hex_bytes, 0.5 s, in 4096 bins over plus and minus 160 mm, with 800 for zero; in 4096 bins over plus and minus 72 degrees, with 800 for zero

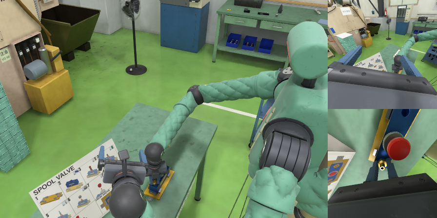R -39 1090 840, 0 100 0, 98 0 18, 23. L -125 602 573, -20 19 96, 95 27 14, 110. Base. Camera 1169, 0 60 80, 100 -1 0

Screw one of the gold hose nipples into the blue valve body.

7FB7F97FA7FF7FF7CAADA804804802800800800000800800800
